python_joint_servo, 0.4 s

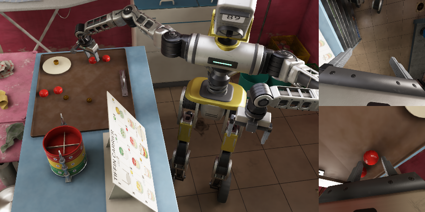R joints 91 130 -121 56 -86 72 -57, -149 -707 31, -25 7 -97, -29 -96 0, 55. L joints 107 41 -87 113 -73 97 -107, 379 137 265, 0 0 -100, 0 100 0, 110. Torso joints 468. Base. Camera 1174 2 1189, -67 -16 -73, -26 96 3
right.servo_j([1.586, 2.278, -2.112, 0.970, -1.502, 1.264, -0.996])
right.gripper.move(0.055)
left.servo_j([1.862, 0.721, -1.527, 1.969, -1.276, 1.700, -1.869])
left.gripper.move(0.110)
torso.move(0.468)
base.move(0.000, 0.000, 0.000)

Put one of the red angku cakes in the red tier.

right.servo_j([1.611, 2.268, -2.141, 0.953, -1.503, 1.251, -0.998])
right.gripper.move(0.048)
